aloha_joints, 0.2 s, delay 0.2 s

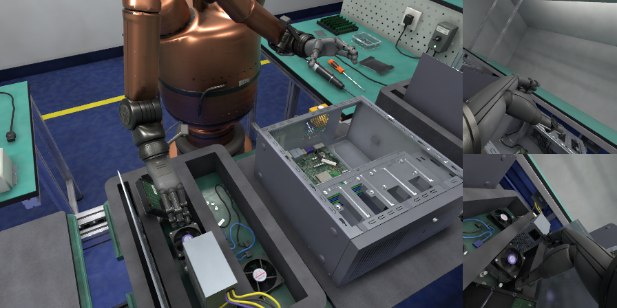R joints 0 61 -35 102 150 41 -158, 565 -307 151, 23 -1 -97, 97 0 23, 81, tips 13 -10 103, 18 89 104, 3 90 105, -11 90 102. L joints -53 96 -52 141 -135 97 -53, 456 150 342, 88 -48 -1, -46 -83 -31, 81, tips 13 10 103, 18 -89 104, 3 -89 105, -11 -90 102. Torso joints 265. Camera 996 -390 734, -63 32 -71, 44 90 1
[-0.918, 1.667, -0.904, 2.466, -2.357, 1.694, -0.918, 1.00, 0.013, 0.010, 0.103, 0.018, -0.089, 0.104, 0.003, -0.089, 0.105, -0.011, -0.090, 0.102, -0.001, 1.070, -0.608, 1.786, 2.616, 0.707, -2.762, 1.00, 0.013, -0.010, 0.103, 0.018, 0.089, 0.104, 0.003, 0.090, 0.105, -0.011, 0.090, 0.102, 0.265]

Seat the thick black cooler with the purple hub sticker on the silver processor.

[-0.916, 1.670, -0.901, 2.463, -2.354, 1.695, -0.918, 1.00, 0.013, 0.010, 0.103, 0.018, -0.089, 0.104, 0.003, -0.089, 0.105, -0.011, -0.090, 0.102, -0.015, 1.307, -0.679, 1.549, 2.593, 0.667, -2.580, 1.00, 0.013, -0.010, 0.103, 0.018, 0.089, 0.104, 0.003, 0.090, 0.105, -0.011, 0.090, 0.102, 0.267]
